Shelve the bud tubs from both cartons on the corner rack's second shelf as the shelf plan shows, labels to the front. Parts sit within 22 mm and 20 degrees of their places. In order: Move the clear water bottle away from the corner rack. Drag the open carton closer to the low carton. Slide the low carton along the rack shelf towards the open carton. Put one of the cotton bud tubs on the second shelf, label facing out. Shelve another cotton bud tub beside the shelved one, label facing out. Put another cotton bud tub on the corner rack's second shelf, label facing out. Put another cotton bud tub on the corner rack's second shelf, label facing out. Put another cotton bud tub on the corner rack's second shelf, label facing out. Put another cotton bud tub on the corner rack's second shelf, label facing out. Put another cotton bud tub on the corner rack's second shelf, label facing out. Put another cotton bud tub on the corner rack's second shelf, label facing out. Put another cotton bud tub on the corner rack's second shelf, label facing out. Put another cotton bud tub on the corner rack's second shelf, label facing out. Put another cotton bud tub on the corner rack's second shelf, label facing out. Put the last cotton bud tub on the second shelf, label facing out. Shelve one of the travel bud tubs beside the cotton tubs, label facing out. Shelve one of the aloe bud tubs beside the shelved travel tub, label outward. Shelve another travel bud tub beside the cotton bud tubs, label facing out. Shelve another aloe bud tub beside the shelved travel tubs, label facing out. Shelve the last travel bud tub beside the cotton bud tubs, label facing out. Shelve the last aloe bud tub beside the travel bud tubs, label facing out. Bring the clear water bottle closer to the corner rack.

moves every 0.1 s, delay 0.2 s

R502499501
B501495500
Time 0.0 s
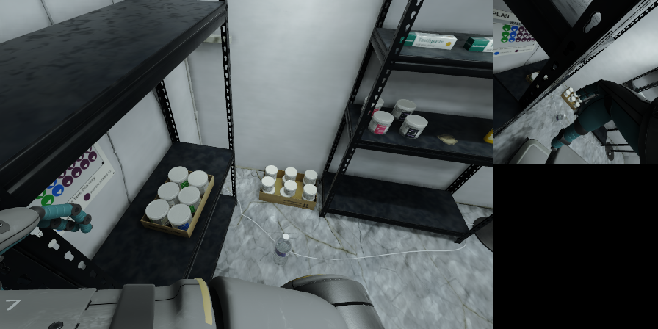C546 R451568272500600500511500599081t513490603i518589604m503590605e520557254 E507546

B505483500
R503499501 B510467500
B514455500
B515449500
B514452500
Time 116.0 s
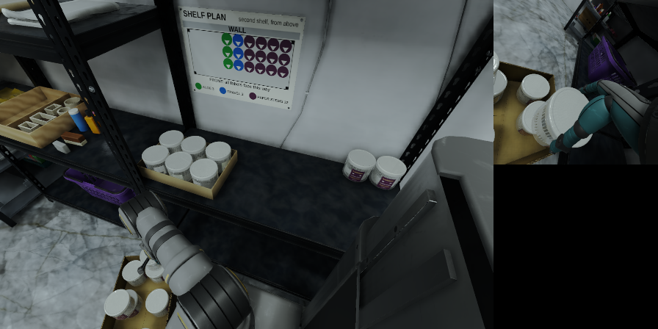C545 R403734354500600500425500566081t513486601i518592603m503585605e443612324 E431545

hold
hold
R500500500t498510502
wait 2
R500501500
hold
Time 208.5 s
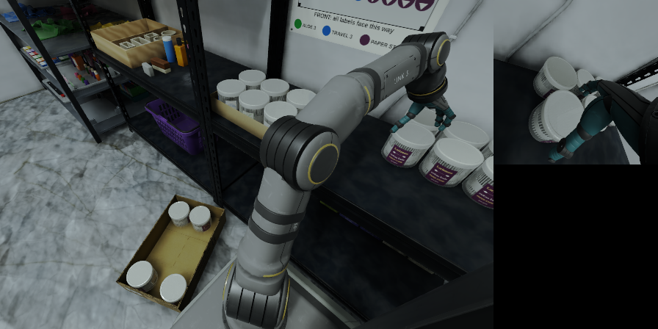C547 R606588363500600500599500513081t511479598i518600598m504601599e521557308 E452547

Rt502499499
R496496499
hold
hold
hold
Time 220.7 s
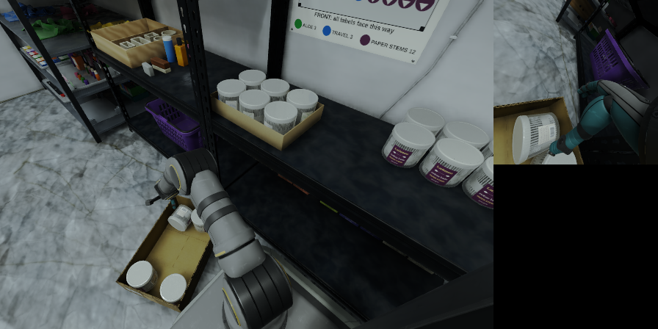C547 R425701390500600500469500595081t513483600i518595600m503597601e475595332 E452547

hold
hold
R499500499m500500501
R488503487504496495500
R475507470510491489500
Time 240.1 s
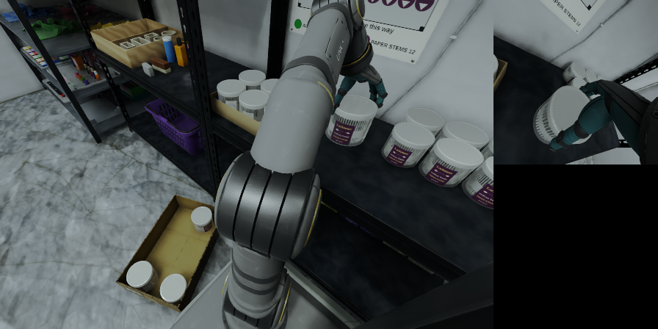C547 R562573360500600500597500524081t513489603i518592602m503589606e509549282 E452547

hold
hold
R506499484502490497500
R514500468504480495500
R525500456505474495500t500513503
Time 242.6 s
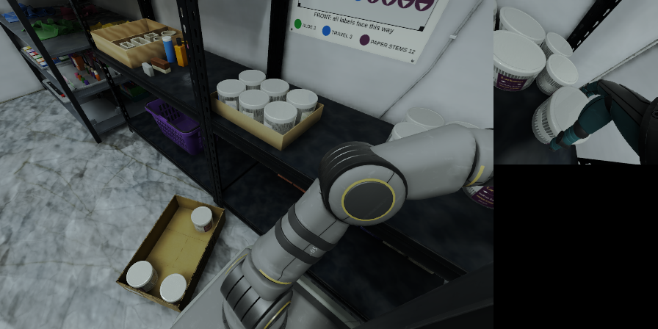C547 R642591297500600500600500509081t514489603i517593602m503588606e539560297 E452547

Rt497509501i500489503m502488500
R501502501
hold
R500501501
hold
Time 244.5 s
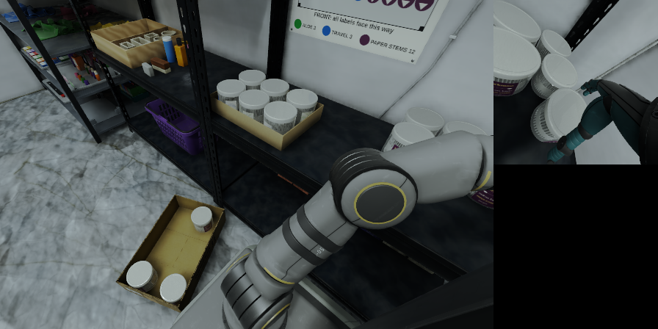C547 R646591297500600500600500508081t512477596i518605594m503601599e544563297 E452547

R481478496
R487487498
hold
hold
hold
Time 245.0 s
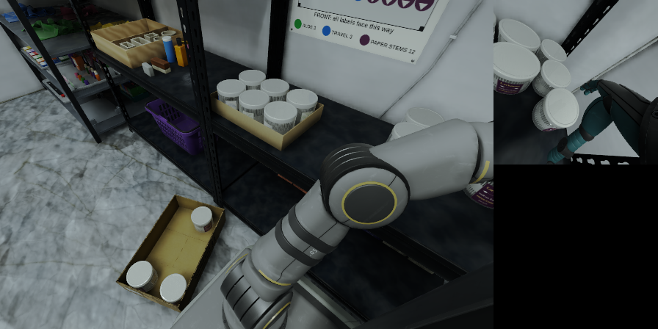C547 R639582296500600500600500508081t512476595i518602596m503603597e539559296 E452547

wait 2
R487501517498498503500t500502502i500497502m500498502
R473503533495497507500t500502501i500499501m500499500
R458504551493496510500t500506503i500496502m500498501
R448504560492495512500t500502501i500499500m501500500
R441501564492495512500t500503501i500496502m500498501
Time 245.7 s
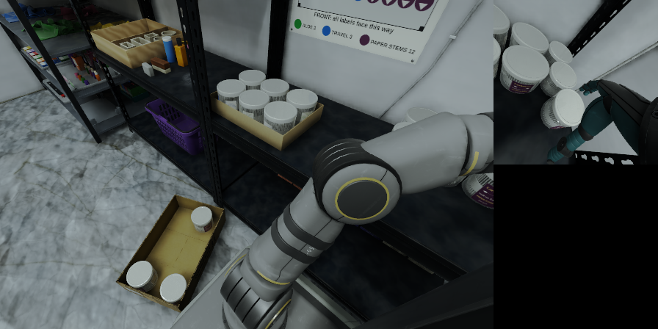C547 R634582301496600498599504510081t512478597i518601597m503601598e536558297 E452547

R436498564492495511500t500499499i500500501m500499501
R433495561493495510500t500501500
R430494558494495509500t500507503i500496502m500497501
R427492554495495508500t501499500i500500499m500500501
R424492551495496507500i500501499
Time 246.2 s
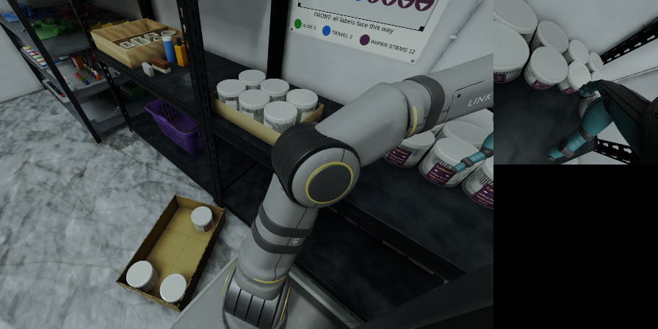C547 R613582323484598487597518515081t512480598i518599599m503600599e524555300 E452547

R421493546495496505500m500501500
R419495543495497504500
R417498538496497503500
R415501534496497502500
R414507528496497501500t499500500
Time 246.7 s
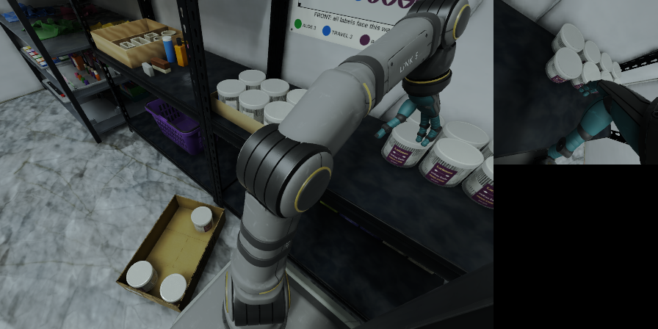C547 R580580343476595479594528519081t513480598i518599598m503600599e514551294 E452547

R413512523496497499500
R413518517496497498500
R413523512496497497500
R414530507496497497500
R416536502496497496500
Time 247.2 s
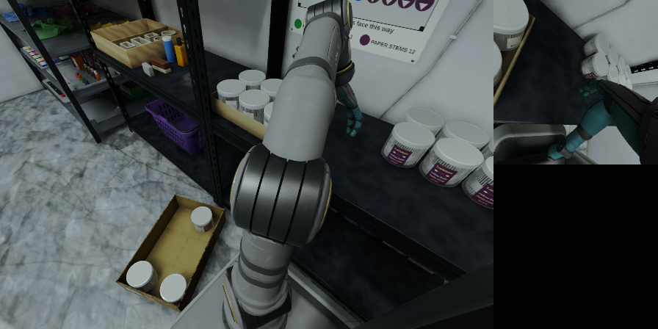C547 R546584353478594473594528521081t512480598i518599598m503600599e512550285 E452547

R419542497496497496500
R423546492497498495500
R427551488497498495500
R430555485497498495500
R433559483498498495500
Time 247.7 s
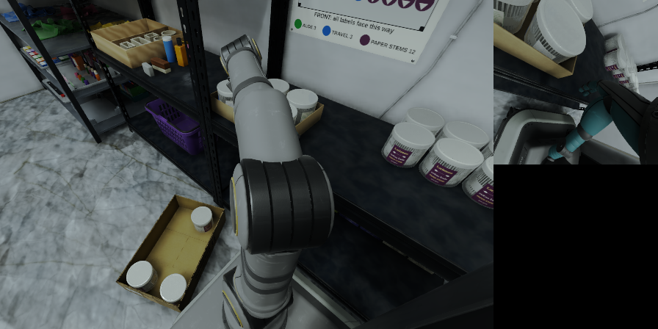C547 R514599353485593467594523524081t512480598i518599598m503600599e511549282 E452547

R436562481498498495500
R439564479499497495500
R442566477499497495500
R445567475500497496500
R447569474501498496500
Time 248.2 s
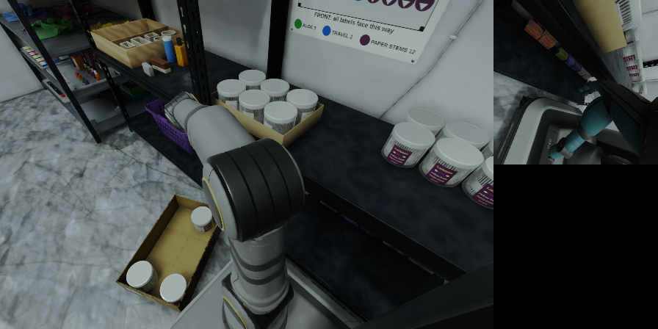C547 R489623345494593464595516526081t512480598i518599598m503600599e505550287 E452547

R449570473502498496500
R451571473503497496500e450518519
R453572472504497497500
R455573471505496498500
R456573471506496498500
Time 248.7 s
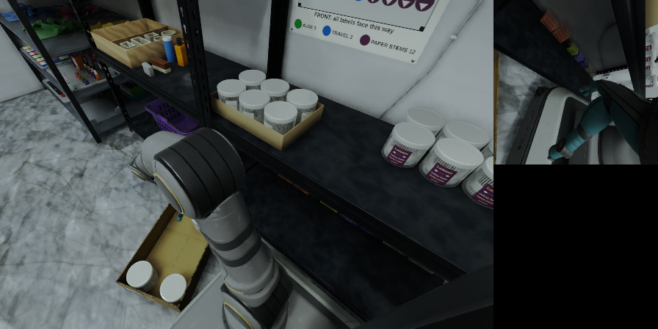C547 R470647336501594466595510530081t512480598i518599598m503600599e489554296 E452547

R457574471507496499500
R458575471509495500500
R459575471511494502500
R460575471515493503500
R461574472517492505500
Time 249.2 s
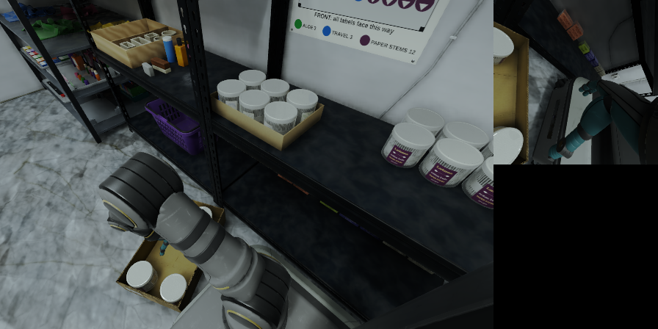C547 R451680324506597475593503536081t512480598i518599598m503600599e467568299 E452547

R465567475517492506500
R471555480515493506500
R481536487511495505500
hold
hold
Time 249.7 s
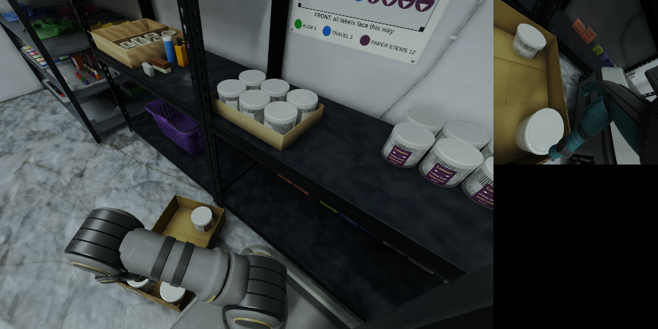C547 R431705316502600496590500544081t512480598i518599598m503600599e443587290 E452547

hold
hold
R498513502500497500500e497511504
R497525502500493500500
R497536502500492500500
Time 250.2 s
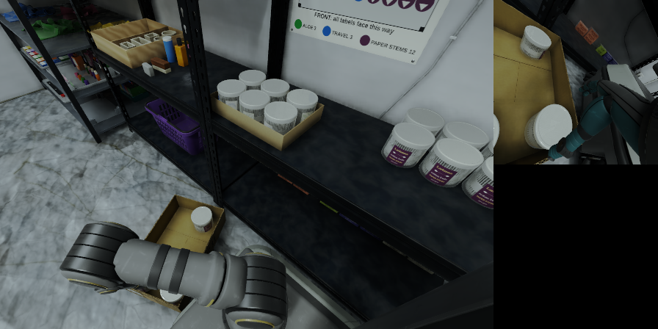C547 R436709314500600500588500547081t512480598i518599598m503600599e447593286 E452547

R497538502
R498537501500496500500
R499534501
R500529500
R501524500t500502502i500498502m500497502
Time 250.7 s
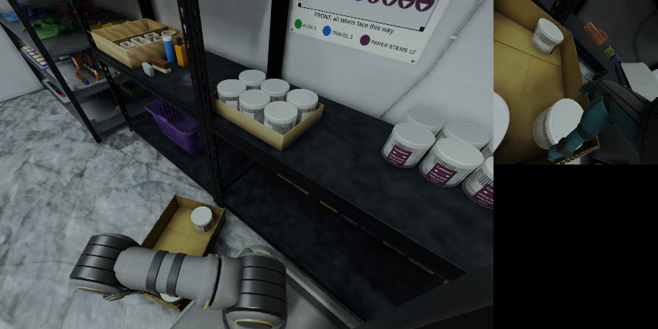C547 R435723314501600500584499554081t512480598i518599598m503600599e444603287 E452547

R502515497t500502501i500499500m500499500
R504508494t500507503i500496502m500497501
R505502491t500502501i500498501m500499500e499500490
R506499491t500502501i500496502m500498501e499498490
R504499493t500497498i500500501m500499501e500496490
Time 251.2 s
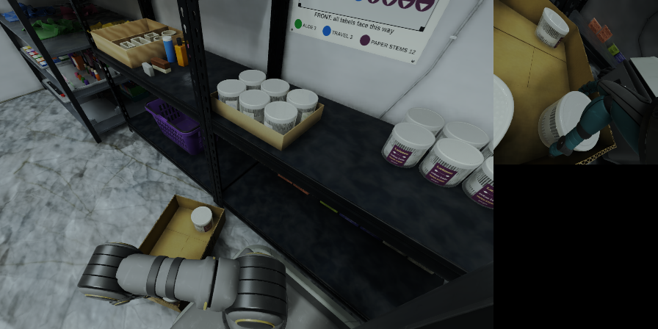C547 R435730313501600500584499555081t512484600i518596600m503597600e443612286 E452547

Rt500502501i500497502m500496503e500498494
R501500498i500496503
Ri500498501m500496503
Rt500503502m500495503
Rt500498499m500495502
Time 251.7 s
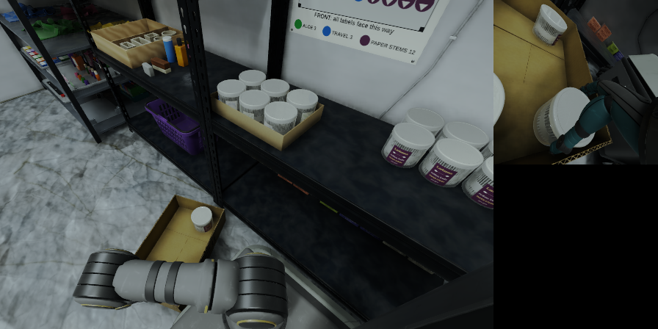C547 R437730311500600500584499555081t512485601i518594602m504594603e443611283 E452547

Ri500499500m500494501
R500501500m500495500
Rm500496500
Rm500500499
Rt500508503i500492503m500499500
Rt500514504i500488504m500497500
Rt500518505i500485505m500494501
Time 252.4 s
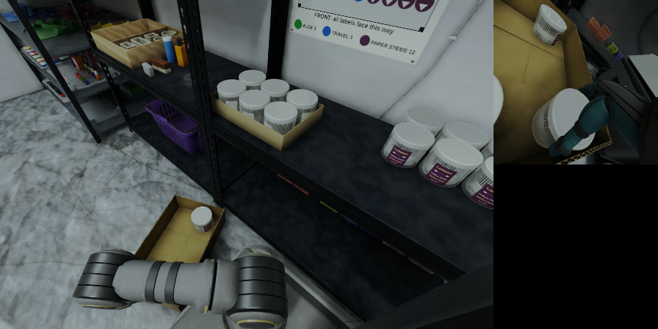C547 R437730311501600501584499555081t513482600i518594602m504586605e443611283 E452547

Rm500493501
R500498500t499514503i499486504
R500492500
R500480500
R500466500
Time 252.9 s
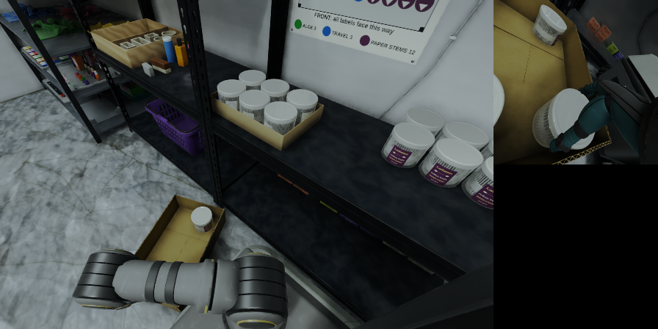C547 R436730311500600501584499555081t513487602i518591604m503586605e443611283 E452547

R500453500
R500442500m501491501
R501439500
R500443500
R501457500
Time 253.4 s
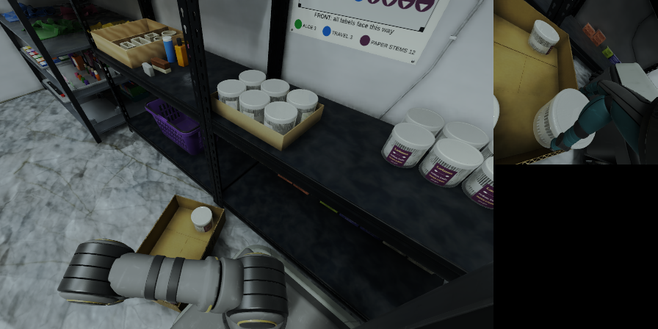C547 R430713312500600500585500553081t513488602i518590604m503587606e438597282 E452547

R500474500
hold
Rt498512502
hold
hold
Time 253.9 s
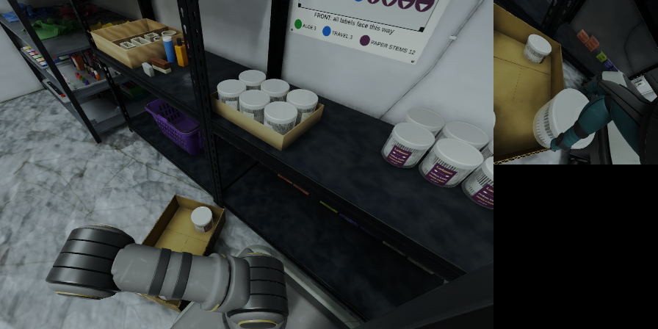C547 R437701311500600500584500555081t513488602i518590604m503587606e450585281 E452547

R505483512497503500500
R510466523494507499500
R517446536492510499500e530460532
R521435541491511499500
R526427542492511499500
R529424539492511500500
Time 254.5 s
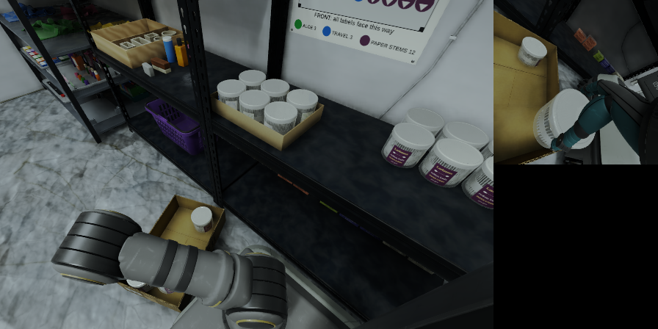C547 R433692317501600496587501548081t513488602i518590604m503587606e447577286 E452547

R533423536494510501500
R535423533495510501500
R538423531496509501500
R540424529497509501500
R542425527498509501500
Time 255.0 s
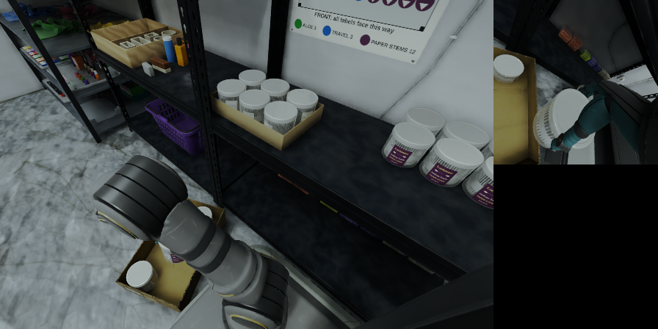C547 R448667330499599487592506538081t513488602i518590604m503587606e473561293 E452547

R545426525499510502500
R547427523499510502500t499510502
R551428522499510502500
R554430520500510501500
R557432518500510500500
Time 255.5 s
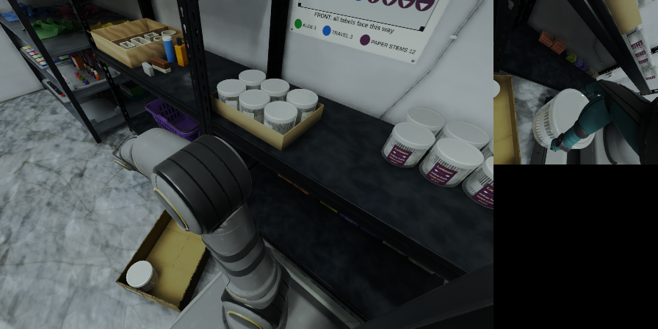C547 R466634342494599484596510524081t513488602i518590604m503587606e493552289 E452547

R560435516500511500500
R563438515500512500500
R568442514501513500500
R571446511501514499500
R575452509501515499500
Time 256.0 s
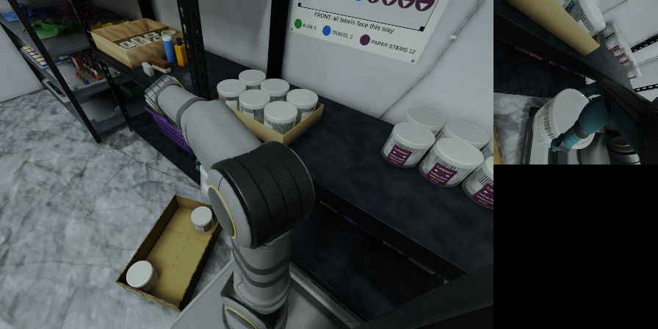C547 R488607350490598485599512510081t513488602i518590604m503586606e508549285 E452547

R578457506501515498500
R582463503501516498500
R584470500501517497500
R586477496500518497500
R587484492500518496500
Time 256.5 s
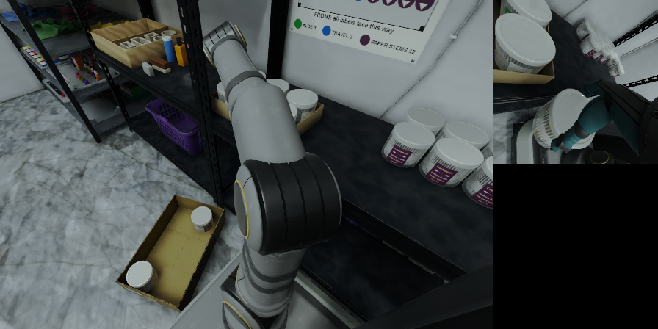C547 R518588353488599489599511491081t513488602i518590604m503586606e513549282 E452547

R588491487500518496500
R588496483500518496500
R587501479500518496500
R586505475499518495500i498489503m501490500
R584508470500518495500
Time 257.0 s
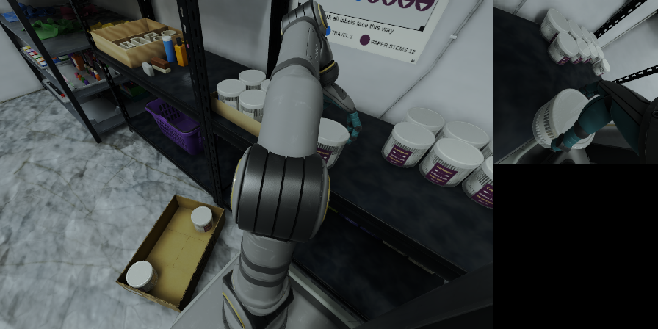C547 R552582350489599492594508467081t513488602i518590604m503586606e511550286 E452547

R582510465500517495500
R579510460501516495500
R577508455502515494500
R573505449502513494500
R570502445503511494500
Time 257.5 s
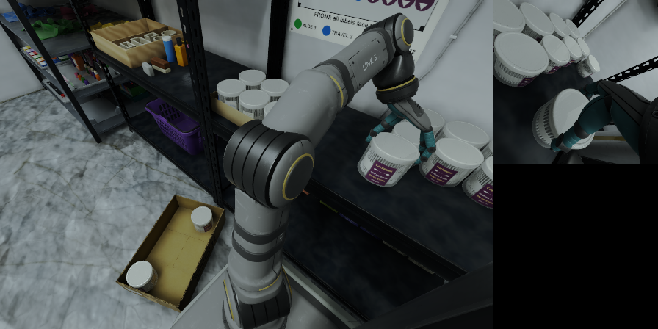C547 R585585338492599494583503445081t513488602i517590604m504586606e511552299 E452547

R567504449504509494500
R563509458504507495500
R555517474
R545522489
R532524499
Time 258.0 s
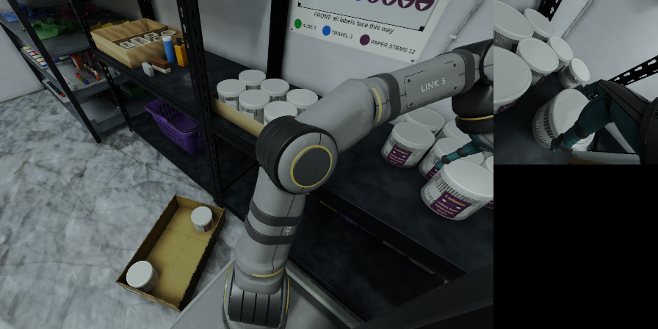C547 R613587319498600499574501433081t513488602i517590604m504586606e521556307 E452547

R520521503
R511514503
hold
Rt498509502m501491501
hold
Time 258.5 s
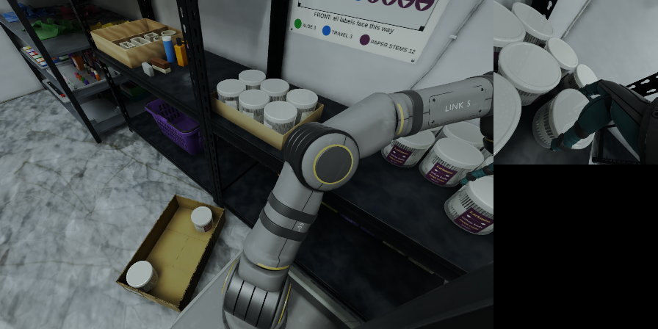C547 R626595316499600500573500432081t513488602i517590604m504586606e530562311 E452547

R499500500
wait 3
Rt499505502i499495502m500495501
Rt500501500i500499500m500500501
R500499501t500500499i500500499m500501500
Rt500500499i500500499m500502499
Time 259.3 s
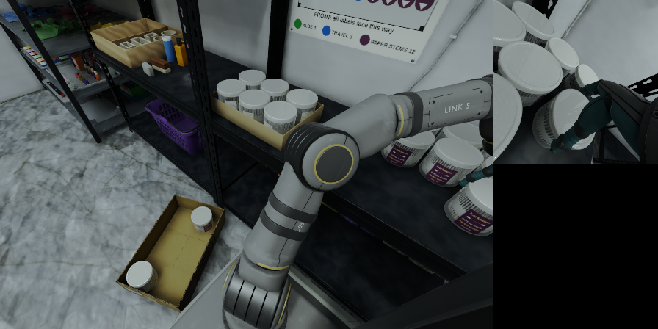C547 R626595316500600500573500432081t512487601i517591604m504586606e530562312 E452547

Rt500499499i500502498m500503498
Rt498498499i500505497m500503498
Rt502494497i500510493m500510494
R499499500500500499500t501493496i500511492m500510495
R497498499497500496500t498496497i500504496
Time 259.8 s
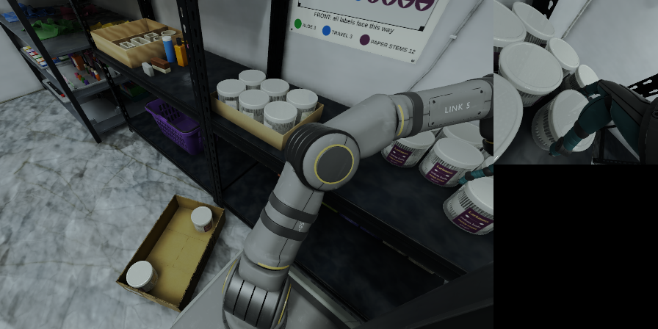C547 R626595317500600500573500432081t512483599i517592603m503589605e531562312 E452547

R496496499493500493500t500501500
R495494499490500490500i500498501
R495494499489500489500i500499501
R499495496
R503497494495500495500
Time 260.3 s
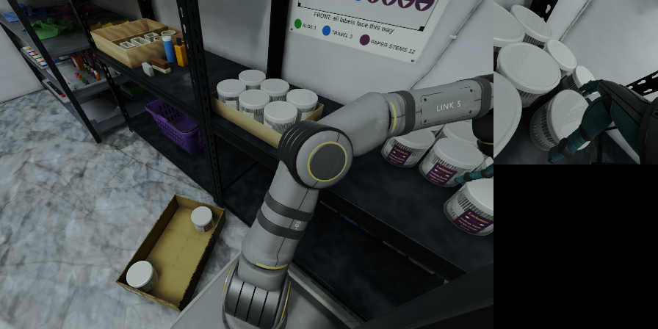C547 R626594316506600495573492432081t512479597i517600597m503599600e527561312 E452547

R507498492
R509499491
R509499491t502500500
R509499492
R506499494t501500501
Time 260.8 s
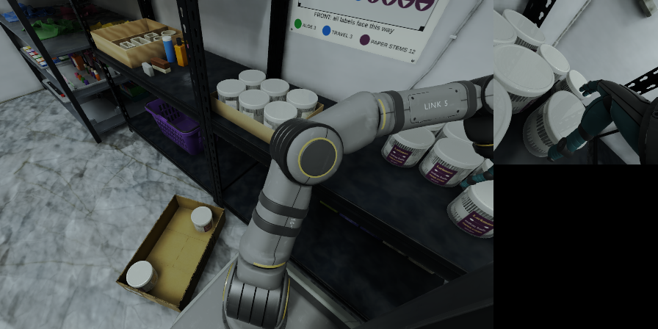C547 R627593314513598488572482433081t513479597i517600598m503599600e525561313 E452547

R503498497
R498491501t499501501
R494483505501500500500t498499500i500501500m500502499
R487475506503500503500t498499499
R480471507506500506500t497498498i500502498m500503498
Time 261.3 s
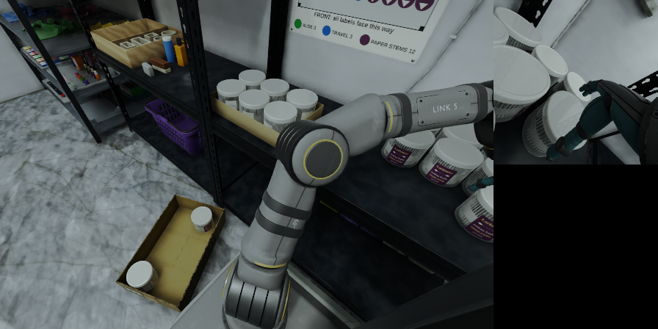C547 R629593311513598487572482433081t514479598i517600598m503599600e527562313 E452547

R472473506509500510500t498498498
R468478506511500511500t500498498
R475486505509500509500t502499499m500501499
hold
R494497502
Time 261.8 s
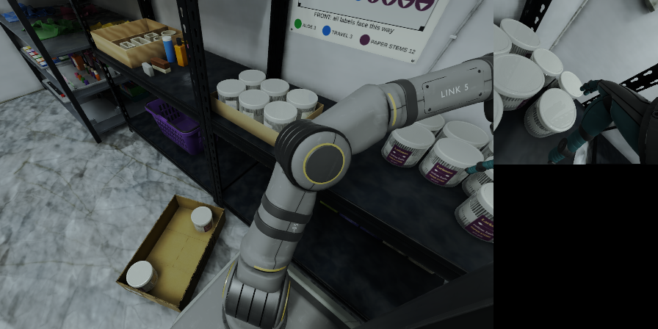C547 R621583314505600496573493432081t511477596i517602596m503602598e526559309 E452547

hold
hold
hold
R485504513497497504500
R469508527495494508500
R451512542493490512500
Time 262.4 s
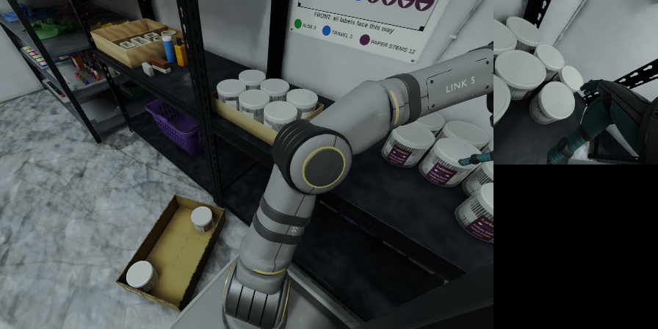C547 R618581315500600500573500432081t513476596i517602596m503603597e525558307 E452547

R440514549492488513500
R432514551491486514500
R428513550492485514500
R424511546493483513500
R421509542495482513500
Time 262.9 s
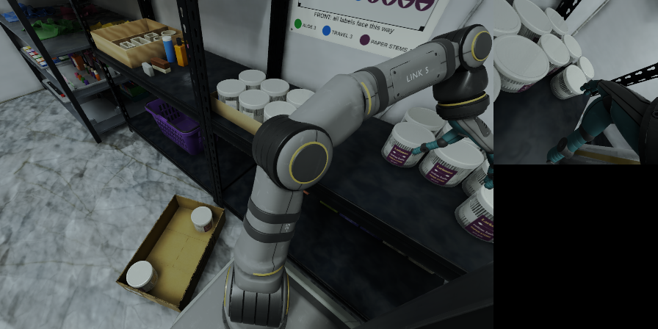C547 R600586329487599491580505441081t513476596i517602596m503603597e517556308 E452547

R418507536496480512500
R415506532497479511500
R414506527499478510500
R413508523500477510500
R412510518501476510500
